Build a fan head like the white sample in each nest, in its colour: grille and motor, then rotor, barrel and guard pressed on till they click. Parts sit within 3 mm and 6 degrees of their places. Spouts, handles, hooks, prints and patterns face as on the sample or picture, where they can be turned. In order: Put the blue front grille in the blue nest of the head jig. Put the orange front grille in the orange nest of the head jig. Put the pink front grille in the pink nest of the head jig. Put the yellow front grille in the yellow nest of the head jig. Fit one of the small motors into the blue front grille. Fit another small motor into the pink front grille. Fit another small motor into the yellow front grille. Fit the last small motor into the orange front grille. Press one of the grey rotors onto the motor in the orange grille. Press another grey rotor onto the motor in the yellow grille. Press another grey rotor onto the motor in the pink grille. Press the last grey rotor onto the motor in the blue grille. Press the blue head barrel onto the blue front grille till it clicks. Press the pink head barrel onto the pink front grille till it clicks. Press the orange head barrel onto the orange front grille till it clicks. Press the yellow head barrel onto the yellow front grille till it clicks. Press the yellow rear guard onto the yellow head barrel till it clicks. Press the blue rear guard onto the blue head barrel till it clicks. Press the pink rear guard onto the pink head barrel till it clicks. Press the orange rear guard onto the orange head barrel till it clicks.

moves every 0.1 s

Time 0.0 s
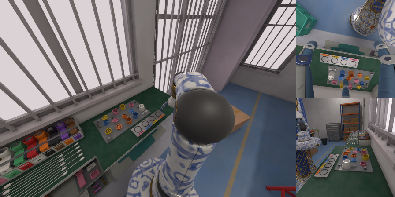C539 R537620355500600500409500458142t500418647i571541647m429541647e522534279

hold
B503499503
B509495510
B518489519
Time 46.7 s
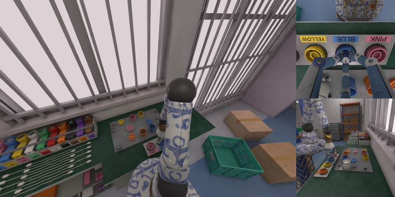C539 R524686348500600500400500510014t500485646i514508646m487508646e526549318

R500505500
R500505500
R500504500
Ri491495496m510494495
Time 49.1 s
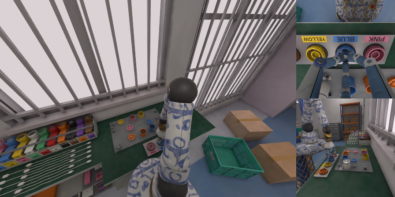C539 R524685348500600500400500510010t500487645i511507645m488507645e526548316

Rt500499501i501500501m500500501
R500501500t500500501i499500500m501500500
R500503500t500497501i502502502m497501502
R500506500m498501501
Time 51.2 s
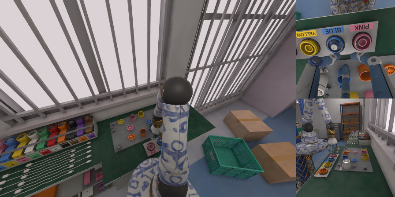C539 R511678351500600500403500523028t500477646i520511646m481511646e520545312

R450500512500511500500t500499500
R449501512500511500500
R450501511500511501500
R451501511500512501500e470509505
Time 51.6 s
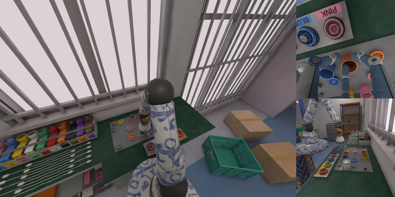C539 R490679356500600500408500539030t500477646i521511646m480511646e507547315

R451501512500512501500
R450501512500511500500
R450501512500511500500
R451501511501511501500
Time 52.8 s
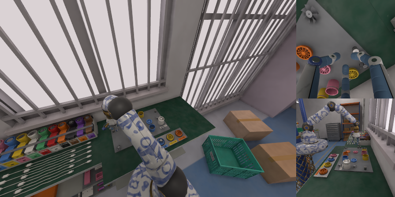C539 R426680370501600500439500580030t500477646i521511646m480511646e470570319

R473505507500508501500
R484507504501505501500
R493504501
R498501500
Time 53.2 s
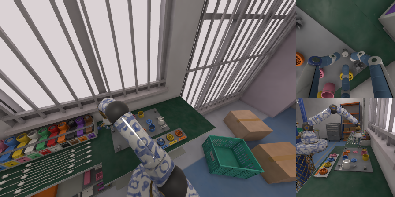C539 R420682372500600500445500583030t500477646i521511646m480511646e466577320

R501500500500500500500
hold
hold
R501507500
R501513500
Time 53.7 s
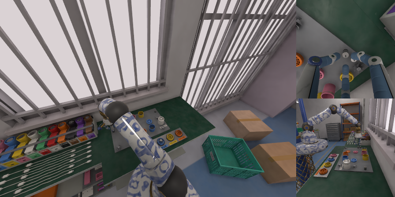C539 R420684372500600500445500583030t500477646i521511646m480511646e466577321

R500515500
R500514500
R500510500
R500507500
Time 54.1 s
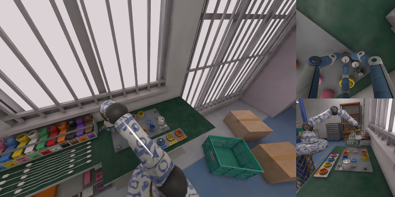C539 R420689372500600500445500583030t500477646i521511646m480511646e465580322

hold
R500501500
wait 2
Rt500502500i498500500m501499500
Rt500505500i496498500m503498500
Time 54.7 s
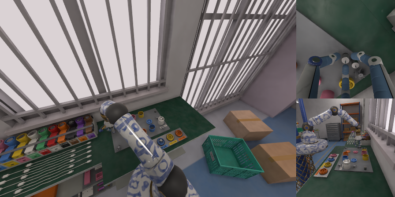C539 R420690372500600500445500583029t500478646i520511646m481511646e464581322

hold
Rt500505500i497498500m503498500
Rt500505500i497498500m503498500
Ri497498500m503498500
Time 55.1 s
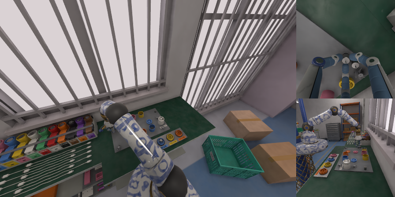C539 R420690372500600500445500583019t500484646i516509646m484509646e464581322

Rt500505500i497498500m504498500
Rt500499500i499499500m500501500
Rt500503498i496498498m504498498
Rt500506497i492496496m508496496
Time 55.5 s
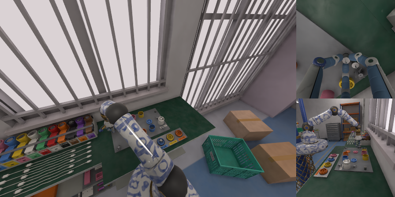C539 R420690372500600500445500583017t500485646i515508646m485509646e464581322

R501499499t500509496i489494494m511494494
R503495498500499500500m510494495
R508490497500497500500
R519488493500492500500
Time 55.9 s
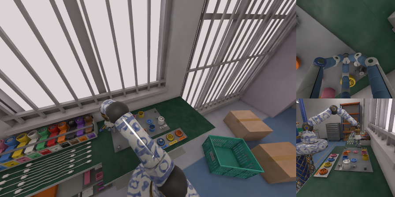C539 R423687371500600500442500581015t500486646i514508646m486508646e466578321

R531488488500488500500
R541490484500487500500i490495495
R546493481499486500500
R548495481499486499500
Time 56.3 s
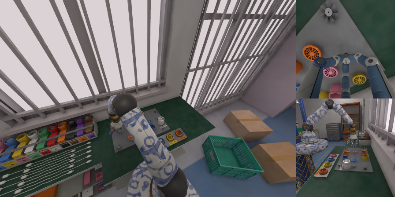C539 R441684364499600500427499568015t500486646i514508646m486508646e475565319

R549496481499487499500
R549496480499487499500
R549497481500486500500
R548497481500486500500
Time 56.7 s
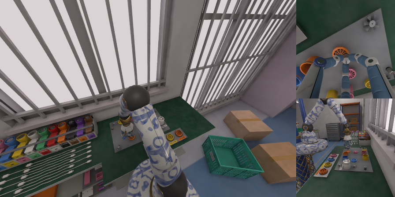C539 R462682356499600501414499552014t500486646i514508646m486508646e488555317

R549496481499486499500
R549496480499486499500
R549497481499487499500
R548497481499487499500
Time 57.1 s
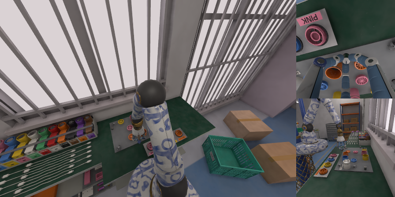C539 R483681347500600500406500533014t500486646i514508646m486508646e501548313

R548497481500487499500
R544498482500486500500
R539499484499487500500
R528502489499490499500
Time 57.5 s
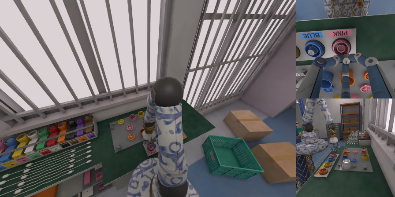C539 R501681340499600500401499514014t500486646i514508646m486508646e512544310

R517505494500493499500
R507504498
hold
hold
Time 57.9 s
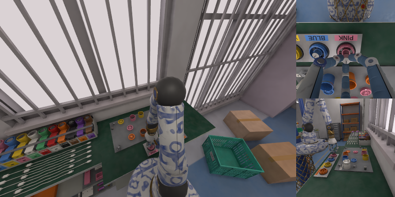C539 R504682339500600500400500510014t500486646i514508646m486508646e514544310

hold
R501504499
R501508499
R501509499
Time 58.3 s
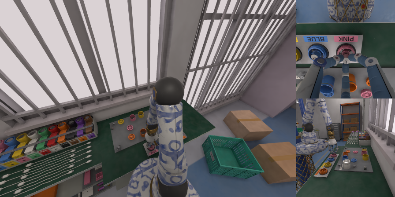C539 R504684339500600500401500510014t500486646i514508646m486508646e514545312

R500508500i490496495m509493495
R500507500
R500506500
R500505500
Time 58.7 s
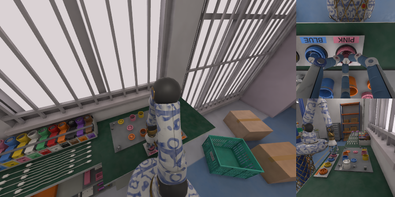C539 R504687339500600500401500510014t500486646i514508645m486508646e513547315

R500505500
R500504500
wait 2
R500500500t500505497i493496497m508496496
R500499500t500502499i498499499m503499499
R500499500t500499500i501500500m499500500
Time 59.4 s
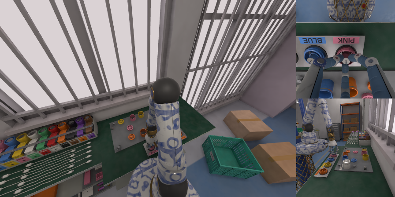C539 R504688339500600500401500510015t500486646i514508645m485507646e512548316

R500498500t500499500i501501500m499501500
R499494500t500498500i501501500m499501500
R499490500t500499500
hold
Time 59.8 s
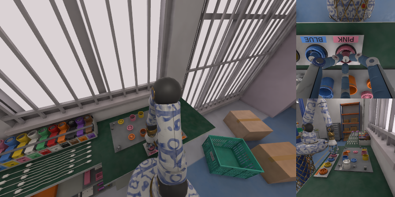C539 R504685339500600500401500510019t500484646i515510646m484508646e513546314

R500497500t500498500
Rt500497500
Ri501500500m500501500
Rt500502501i500499501m502500501
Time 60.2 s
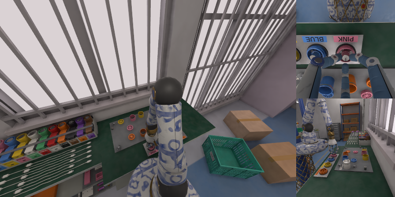C539 R504685339500600500401500510021t500481646i516510646m484509646e513546313

Rt500504501i498498501m504499501
R500501500t500504500m504498500
Rt500501500i499500500m502499500
Rt500505498i495497498m506497497
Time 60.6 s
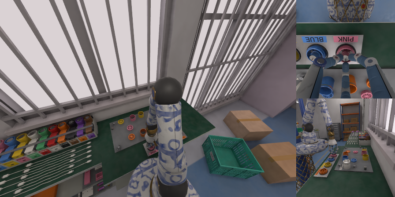C539 R504685339500600500401500510015t500485647i514508647m487508647e513546313

R500501500t500501500i498499500m501499500
R500502500t500503499i497498499m503498499
R500505500t500499501i500500501m498501501
R500508500
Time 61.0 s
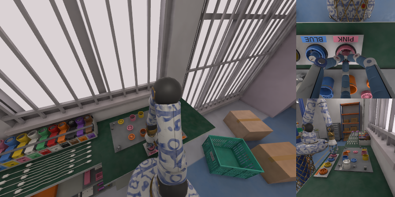C539 R503686339500600500401500510009t500487646i512507646m489506646e513546314

R500509499
R500507499t500499500i501500501
Rt500499500m498502502
Rm498502503
R501506500
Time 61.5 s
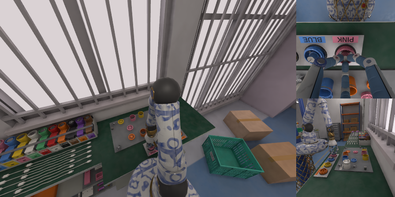C539 R503687339500600501400500510010t500486646i512506646m489505645e512547316

Rm497503503
Rt500496501i505504502m493505504
R501503500t500489500i511508501m487509503
R500500500t500488500i512509502m485510504
R500497500t500493499i508505500m489507501
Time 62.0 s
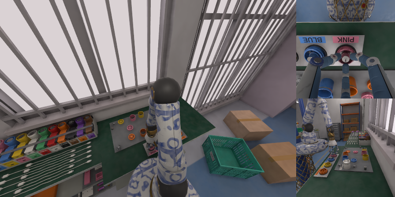C539 R503687339500600500401500510030t500477647i520512647m480512648e512547315

R500494499t500499500i501500500m498501499
R500491500t500502500i498498499m503498498
R497486502
R488479505500499500500
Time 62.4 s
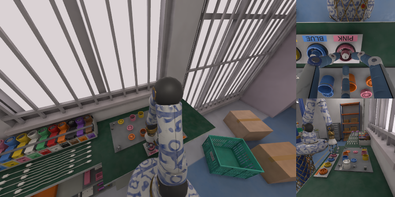C539 R503683339500600500401500510032t500476647i521512647m479513647e513545311

R479475509m501499500
R468478515500498500500
R459484520
R453490522
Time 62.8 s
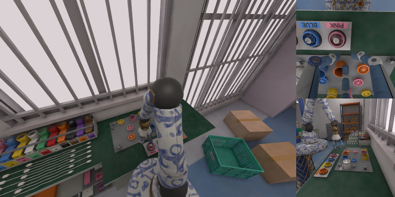C539 R490674345500600500400500508031t500477646i521512647m479512647e510543307

R452496522500498500500
R453500522
R453503522500499501500
R453504521500499501500e474517516
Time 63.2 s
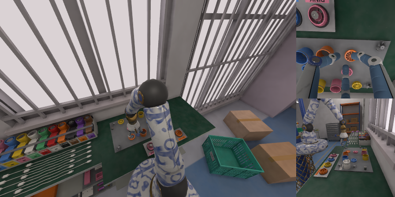C539 R469673354501600500400501506031t500477646i521512647m480512647e501548314

R453505522500498501500
R453506522
R453507522501498501500
R453507521
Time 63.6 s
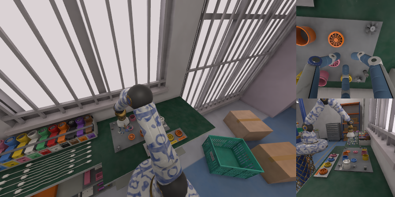C539 R449676364500600499400500503031t500477646i521512647m480512647e489558321

R453506522
R453506522501499500500
R455507522501498501500
R458507520501498501500
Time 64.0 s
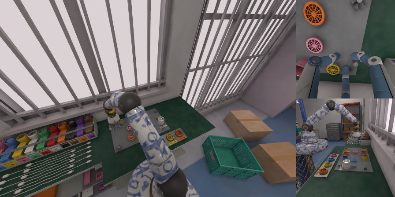C539 R429678373501600500400501501031t500477646i521512647m480512647e478571327

R464507517
R474508512501499501500
R485508508
R494505504
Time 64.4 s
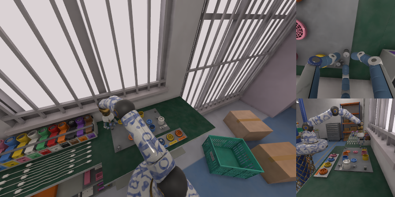C539 R417682378500600500400500500031t500477646i521512647m480512647e471583330

R498501501
hold
hold
R501507500
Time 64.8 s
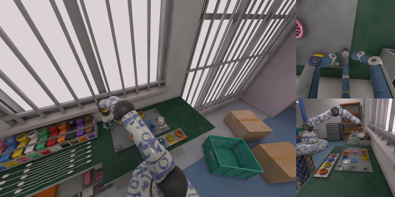C539 R416682379500600500400500500031t500477646i521512647m480512647e471584330

R501513499
R501516500
R500514500
R500510500
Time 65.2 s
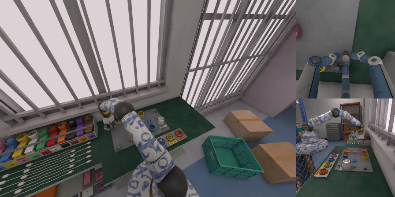C539 R416688378500600500400500500031t500477646i521512647m480512647e470587331

R500507500
hold
hold
hold
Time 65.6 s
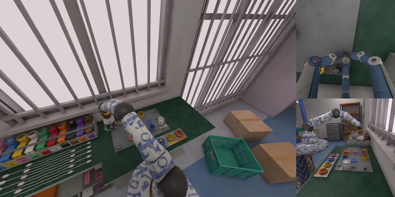C539 R416690378500600500400500500031t500477646i521512647m480512647e469588331

Rt500503500i498499500m503498500
Rt500505500i496497500m504497500
Rm504497500
Rt500505500i496497500m505497500
Rt500505500i495498500m505498500
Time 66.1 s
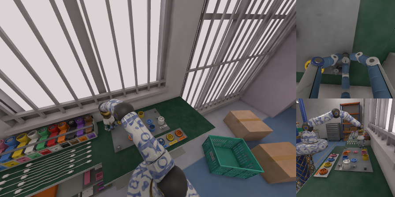C539 R416690378500600500400500500021t500482646i517509647m484509647e469588331

Rt500505500i495498500m505498500
Rt500503500i495498500m503499500
Rt500502499i496497498m504497498
Rt500506497i492495495m509495495
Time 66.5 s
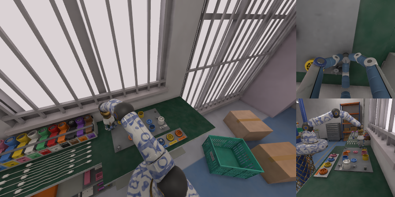C539 R416690378500600500400500500016t500484647i514508647m486508647e469588331

Rt500509495i489493492m512493492
R501499500i489494493m512494493
R502494499t500508496i490494494m511494494
R505488499
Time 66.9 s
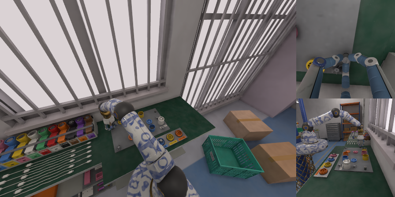C539 R417688378500600500400500500014t500485646i514508646m487508646e470587331

R514481498m510494495
R525477496
R538479493499501500500
R545483492
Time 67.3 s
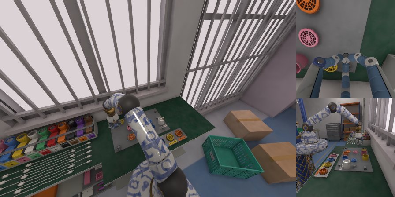C539 R429680376499600500400499500014t500485646i514508646m487508646e477575329

R549488492499501499500
R551492492500502499500
R552494492
R552496491
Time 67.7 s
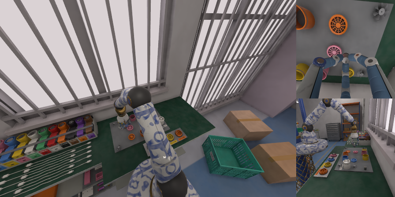C539 R451676373500600501400499502014t500485646i514508646m487508646e489562326

R551497491499501499500
R551499492
R551500492499501500500
R551500492499502500500
